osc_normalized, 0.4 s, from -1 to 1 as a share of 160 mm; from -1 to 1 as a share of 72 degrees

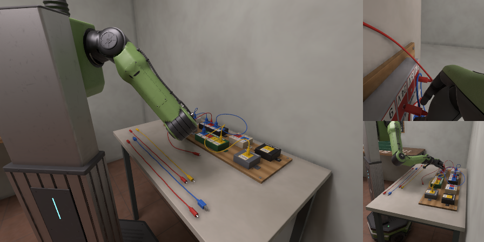R 470 -370 883, 63 -57 -53, 70 72 5, 13, tips 15 28 125, 16 67 125, 6 44 68, -10 40 63. Base. Camera -539 -450 1258, 93 10 -36, 10 -99 -2

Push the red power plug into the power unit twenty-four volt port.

[-0.027, 0.012, 0.060, 0.031, 0.068, -0.116, 0.73, 0.000, 0.000, 0.000, 0.000, 0.000, 0.000, 0.000, -0.002, 0.014, 0.000, 0.000, 0.006, 0.000, 0.000, 0.000]
